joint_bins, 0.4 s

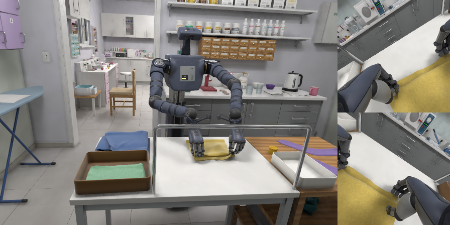R joints 47 15 -46 63 22 -60 46, 697 -128 38, 0 14 -99, 99 -15 -3, 34, tips 15 22 124, 21 71 125, 4 71 125, -13 71 122, -28 73 109. L joints 76 7 -111 38 85 -29 36, 734 50 40, -2 -14 -99, -99 17 0, 0, tips 16 -39 122, 20 -46 124, 4 -48 126, -13 -47 121, -28 -49 109. Torso joints 743. Base. Camera 1665 -623 614, -91 28 -31, 28 96 4

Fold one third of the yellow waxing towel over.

127 126 127 121 130 134 123 90 128 128 128 128 128 128 128 128 128 128 128 128 128 128 128 128 128 128 128 128 128 128 0 128 128 128 128 128 128 128 128 128 128 128 128 128 128 128 128 128 128 128
